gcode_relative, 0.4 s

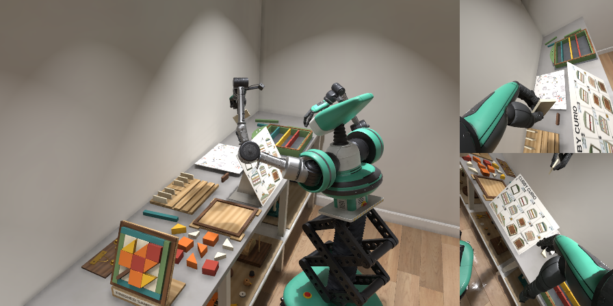R 364 -177 307, -1 -1 -100, 61 79 -1, 96, tips 15 -12 123, 21 106 124, 4 106 125, -13 107 122, -28 104 102. L 529 243 419, 0 0 -100, -82 57 0, 3, tips 15 -39 125, 24 -57 126, 6 -57 125, -10 -42 58, -22 -41 53. Base. Camera -841 1476 1089, 69 -58 -43, -65 -76 0

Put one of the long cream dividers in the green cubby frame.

T2 G91 G1 X0.0 Y0.0 Z0.0 A0.0 B0.0 C0.0 S0.0
M100 (base) 18.8 -106.2 5.5
